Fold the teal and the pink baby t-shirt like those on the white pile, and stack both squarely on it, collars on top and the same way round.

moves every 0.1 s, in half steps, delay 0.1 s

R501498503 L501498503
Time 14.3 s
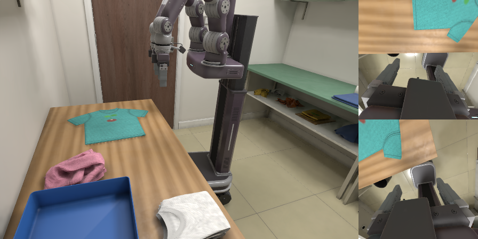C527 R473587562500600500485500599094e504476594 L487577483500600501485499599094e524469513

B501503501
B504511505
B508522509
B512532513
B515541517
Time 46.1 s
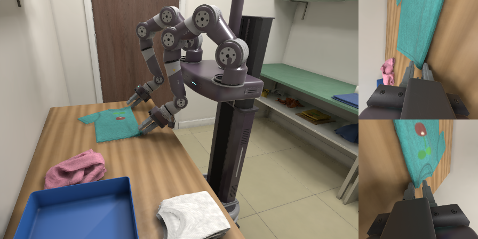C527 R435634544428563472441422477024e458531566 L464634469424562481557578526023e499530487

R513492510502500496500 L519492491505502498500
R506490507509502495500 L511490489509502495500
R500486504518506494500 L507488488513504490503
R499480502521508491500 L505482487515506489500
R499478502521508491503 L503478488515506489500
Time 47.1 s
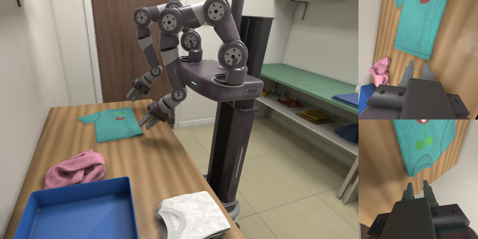C527 R436624547435576499430439464027e458514550 L468624464434575503571560537026e496514465

R501492498
hold
hold
hold
hold
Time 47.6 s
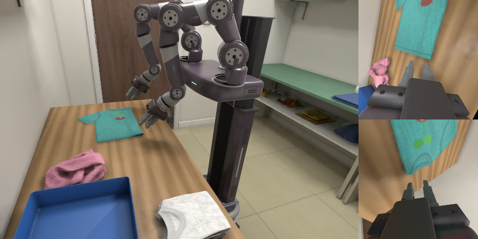C527 R435622547436577502429441463027e459511546 L467623463436576505572558538026e497510461

R486492492500500489503 L484492498498500488503
R470486483498500478504 L465486496496500479505
R465484479497500475500 L459484494497500475500
R467484480497500475500 L461486495497500475500
R466486482497500475500 L461488495496500474500
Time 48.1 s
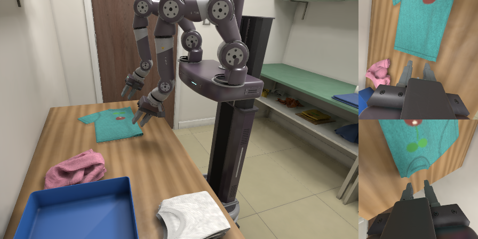C527 R429620544448585501420452463031e460503543 L460620462448585504580547537031e496503460

R468490482497500475503 L463490495496500474503
R470494483497500475500 L466494494496500474500
R470494483497498475500 L466496494497500477500
R472496484498498478500 L467498495498500480500
R474498485501500483500 L472500495498498484500
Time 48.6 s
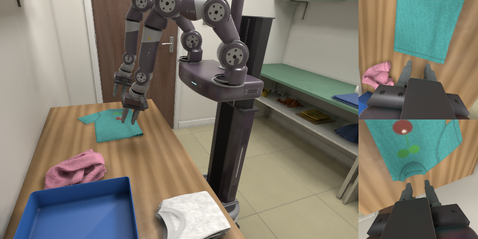C527 R420619539469595499412471464034e458497541 L450619461469595502589529536034e493499460

R485500489500500489500 L484500496499500491500
hold
L503498499500500500500
hold
hold
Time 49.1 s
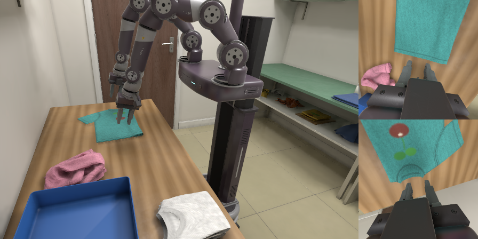C527 R417619538476597498410477464034e456498540 L446619461475597501590523536034e491500460

hold
R500500500 L498500499501500498500
R493500495502500496500 L490500498500500494500
R485502485499500491500 L484502498499500491500
R479506487501502487500 L480506496498500488500
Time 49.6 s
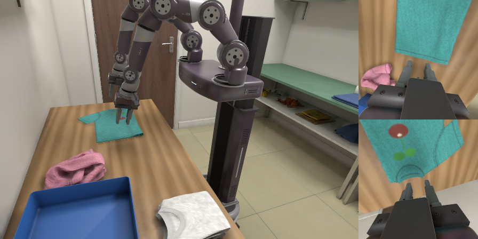C527 R415619537478597498409478464034e455499540 L445619461478598501591520536034e490501459

R478508491504502486500 L476510496499500487500
R477510488502500484500 L474512496500500485500
R478514486501500483500 L474514496498500484500
R478516486500500485500 L474518494498500484500
R478518486502500486500 L476520494498500484500
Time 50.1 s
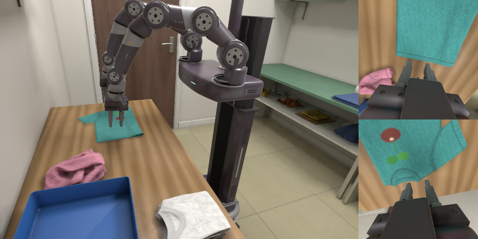C527 R408623533492600500407493464034e450505537 L437623460492600500593507536034e484509459

R483516489501500487500 L480518496499500487500
R493508495
R501500498
hold
R503498499500500500500
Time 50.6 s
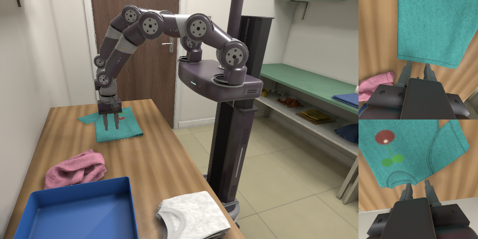C527 R405626532500600500407500464034e447512536 L434626459500600500593500536034e480517459

hold
L501500498
hold
hold
R505496498
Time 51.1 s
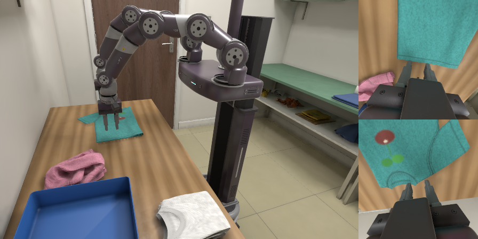C527 R405626532500600500407500464034e446513536 L433626459500600500593500536034e480517459

R506496496 L506498496 B501498500
R509498495 L509498493 B503497500
R511500494 L511498494 B504496500
R514500493 L514500493 B505494500
R517498490 L517498490 B505493500
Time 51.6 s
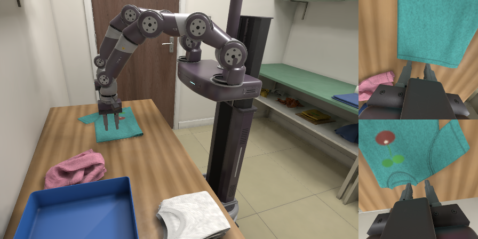C527 R405626531500600500407500464034e446512536 L434626459500600500593500536034e479516459

R520496489 L520498489 B506492499
R522496488 L523498486 B507491499
R526498485 L526498485 B508490500
R526500485 L524498484 B509489500
R527498483 L527498483 B509488499
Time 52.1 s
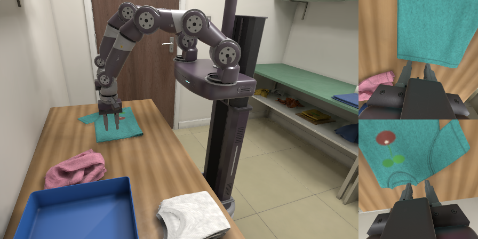C527 R406626531500600500407500464034e442510537 L434626459500600500593500536034e476513460

R527498483 L528498484 B510488499
R528498484500498500500 L530498484 B510488500
R529498482 L531498483 B510488500
R530498480 L530498480 B510487499
R531496483 L529500482 B510487499
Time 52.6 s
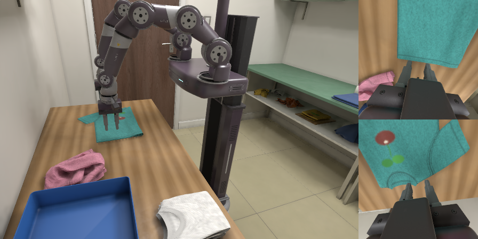C527 R405626531500600500407500464034e437507537 L434626459499600500593501535034e470509461

R530498484 L528498484 B510487499
R528498484 L528498484 B509488500
R527498483 L528498484 B509489500
R526498485 L526498485 B509490499
R523498486 L523498486 B508490499
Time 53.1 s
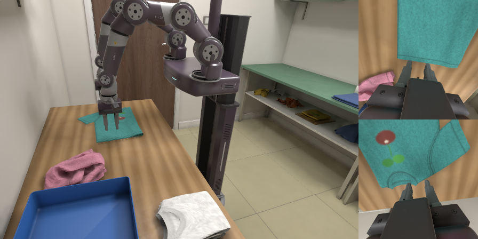C527 R405626531500600500407500464034e433505538 L434626459500600500594500535034e465507463

R521498487 L521500487500498500500 B507491500
R520498489 L522500490 B507492500
R519498491 L517498490 B506493500
R515498491 L515498491 B504494500
R511498494 L511498494 B503495500
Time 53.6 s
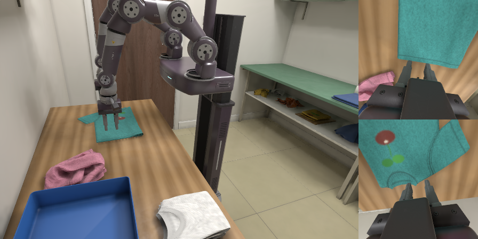C527 R405626531500600500407500464034e429503538 L433626459499600500593501536034e461505463

R509498495 L510498496 B503497499
R505498498
hold
R503498499
hold
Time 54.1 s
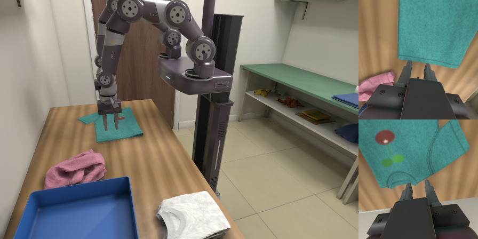C527 R405626531500600500407500464034e428503539 L433626459500600500593500536034e460505463

hold
hold
R500518500 L500516500
R498534499 L500534500
R498538499 L498540499
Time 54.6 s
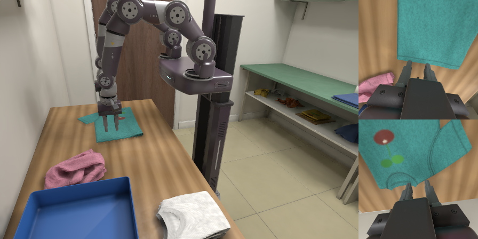C527 R405629531500600500407500464034e427505538 L433629459500600500593500536034e460506463

R500534500 L500534500
R500528500 L500528500
R503522499 L502522501
R503518499 L502518501
R502516501 L503514499
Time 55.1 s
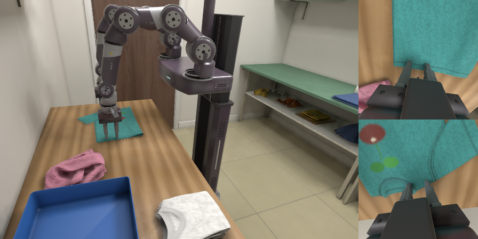C527 R405638531500600500407500464034e425513537 L433638459500600500593500536034e457514463

R500512500 L501512498
R502508501 L500508500
hold
hold
hold
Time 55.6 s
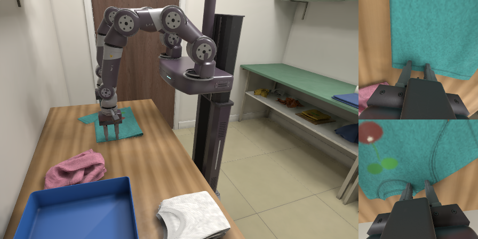C527 R405639531500600500407500464034e424515537 L433639459500600500593500536034e456516463

R502504501500500500493 L502506501500500500493
hold
R504504502500500500494 L504506502500500500494
R506504500 L506506502
R510504502500498500493 L510506502500500500493
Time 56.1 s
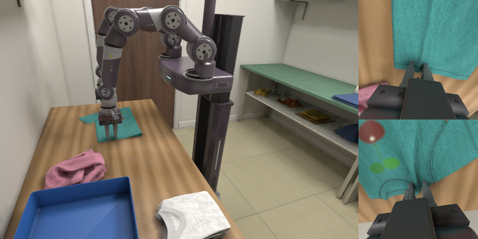C527 R405639531500600500407500464022e424515537 L433639459500600500593500536022e456516463

R511504505 L514506504
R511504505500500500495 L514506504502500501494
R513504505 L516506504
R513504505500500500495 L516506504501500498495
R514504504500500500495 L516506504499500497495
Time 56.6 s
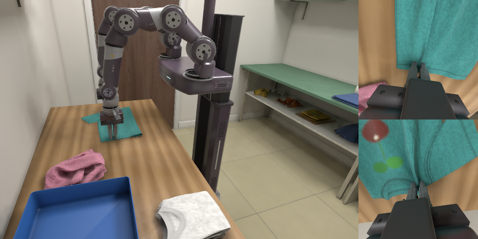C527 R406639532500600500407500464004e424515537 L434639459499600500593501536004e456516463

R512502503 L514504504
hold
L507502503
R506502502
hold
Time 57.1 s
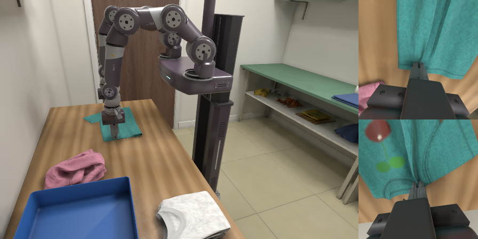C527 R408639532499600500407499464004e424514538 L436639460500600499593501536004e456515464

hold
R507482503502500496500 L508484501501500498500
R511464505502500494500 L512466503502500496500
R513456505502500496500 L514456504502500494500
R513458505502500496500 L516458504502500494500
R515460506502500494500 L516460504502500496500
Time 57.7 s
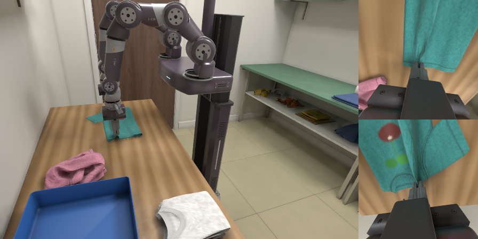C527 R410632533502600501407502464004e426509538 L438632461502600501593497536004e458510464

R517462505502500494500 L517462505502500494500
R517462505502500494500 L519464506502500494500
R521464507503500493500 L523466507503500493500
R526466511503500493500 L527468509503500493500
R528468512503500493500 L527468509503500493500
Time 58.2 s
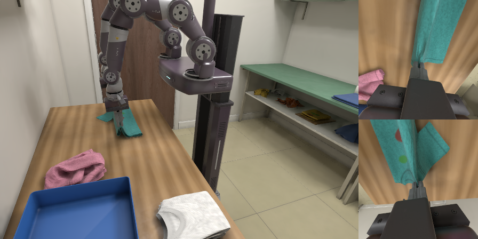C527 R414622535508600503407508464004e430500540 L443622463507600503593492536004e463501464

R528472510503500493500 L530470510501500492500
R530472510503500493500 L530472510501500492500
R530474512504500491500 L530476510503500493500
R531476513504500491500 L530478510504500491500
R532478511504500491500 L532478511504500491500
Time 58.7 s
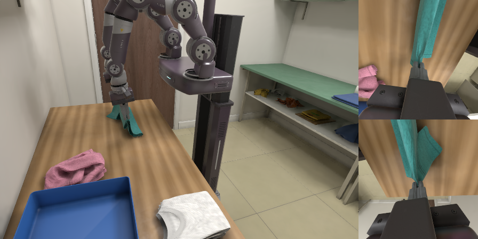C527 R422615538515599506408516464004e434493541 L451615465514599505592485536004e467494466

R534480512504500491500 L532478511504500491500
R534480512504500491500 L536480513504500491500
R534484512503500493500 L534484512504500491500
R520490508502500494500 L523490507
R507496503 L508496501
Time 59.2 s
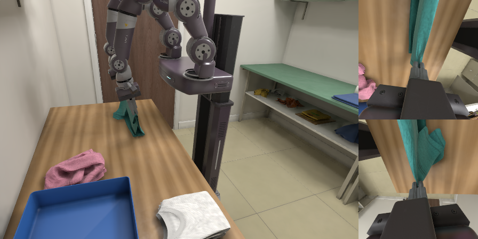C527 R430610541522597509409523465004e438488542 L459610469522597509591476535004e470489467

hold
hold
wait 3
L502500501
hold
L502498501
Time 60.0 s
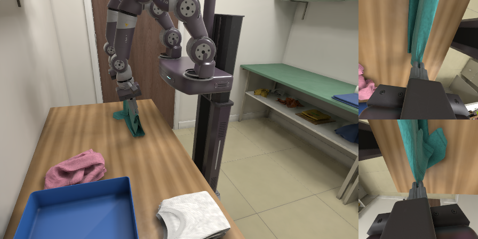C527 R430610541523597509410524465004e438488543 L459610469522597509591476535004e470489467

hold
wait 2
R506490502501500498500 L506490502499500497500
R509480504502500496500 L508482501500500496500
R509478504502500496500 L510478502502500496500
R510480502502500496500 L510480502502500496500
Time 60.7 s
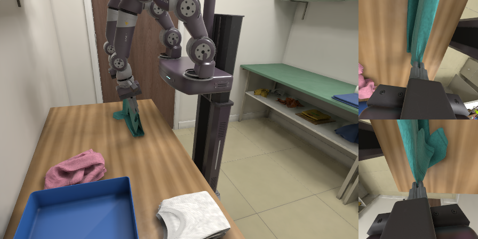C527 R431608542524597509410526465004e439487543 L460608469524597509590475535004e471488467

R506486500 L506488502
L504496502501500498500
hold
hold
hold
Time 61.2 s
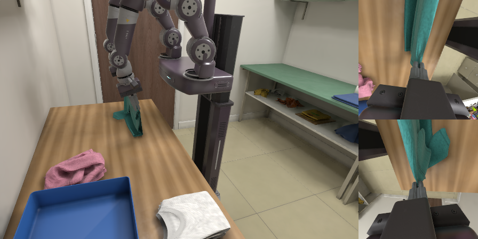C527 R432605542526596510410528465004e440485543 L461606470526596510590472535004e473486467

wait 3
R502498501
hold
R500500500 L501500498
R494510498501500498500 L493508497501500498500
R487518495502500496500 L485518494502500496500
R482522492502500496500 L483524493502500496500
R482524492502500496500 L482524492502500496500
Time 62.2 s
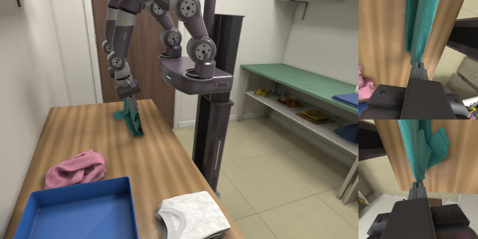C527 R431608541527596511411529465004e438488542 L459608469527596511589471535004e470489466

R485524494502500496500 L483524493502500496500
R485524494502500496500 L483524493502500496500
R483524493502500494500 L483524493502500496500
R483524493502500494500 L483524493502500496500
R483526493502500494500 L483526493500500494500
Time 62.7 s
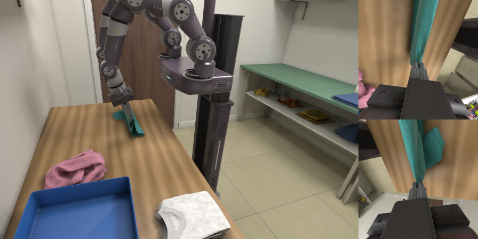C527 R425615539532594512412534466004e431496540 L454615467531594512588466534004e464497464

R483526493502500494500 L483526493500500494500
R483526493502500494500 L483526493502500494500
R483524493502500494500 L484526491502500494500
R483524493502500494500 L484524491502500494500
R485524494502500496500 L483522493502500494500
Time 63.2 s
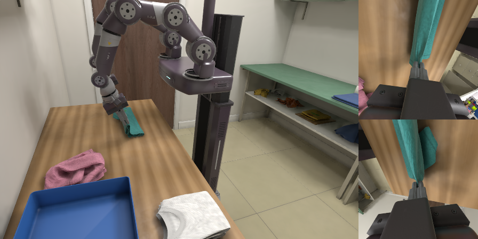C527 R420622537537592514415540467004e426506538 L449622465537592514585460533004e458508462

R485522494502500496500 L483522493502500496500
R483520495 L483522493501500498500
R483520495501500498500 L483522493501500498500
R483520493501500498500 L483520493501500498500
R483518493501500498500 L483518493501500498500
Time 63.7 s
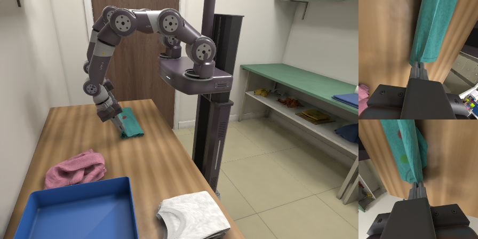C527 R415629535541590516416544467004e422516536 L444629463541590516584456532004e454517460

R485516494501500498500 L485516494501500498500
R485512494 L485514494
R485510494 L485510494
R487510495 L487508495
R487508495 L487508495
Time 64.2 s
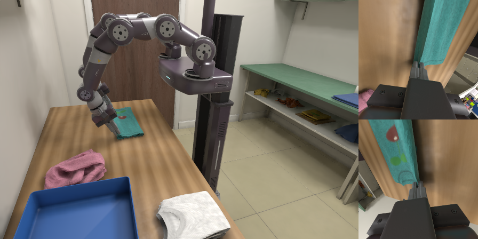C527 R410633533542589516417545468004e420523535 L439633461542589516583454532004e451524459

R487506495 L487506495
R489504495 L491506496
R494502498 L494502498
hold
hold
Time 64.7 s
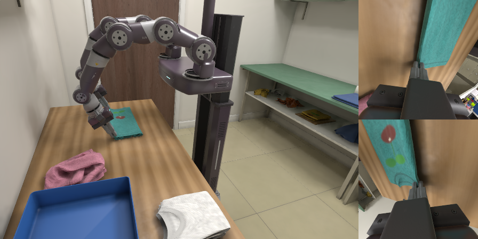C527 R407635532542589516417545468004e419526535 L435635460542589516583454532004e451528459

hold
R498498499499500502507 L498498499498500504507
R494498498498500506518 L494498498498500506518
R494498498497500507500 L493498497498500506500
R494496498498500506505 L493498497497500507505
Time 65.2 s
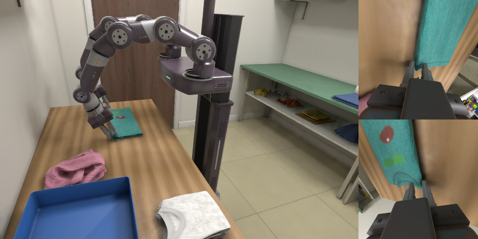C527 R406635532540590515416543467022e419526535 L434635459540590515584457533022e451527459

R491494496499500508500 L491494496496500509500
R487490495497500512505 L489490495496500509505
R490484494495500511500e504490502 L491484496497500512500e498474499
R493480495495500511503 L493480497497500512503
R496476498495500513500 L496476498495500511500
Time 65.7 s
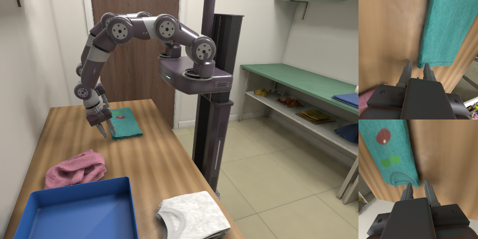C527 R403633530532594512412535466035e421522535 L431633458532594513588466534035e451522459

R500476500495500513500 L500476500495500513500
R504472502495500511500 L502472501495500513500
R504470502495500513505 L502470501495500513505
R502466501495500513500 L504468502496500514500
R503466499495500511500 L504466500497500512500
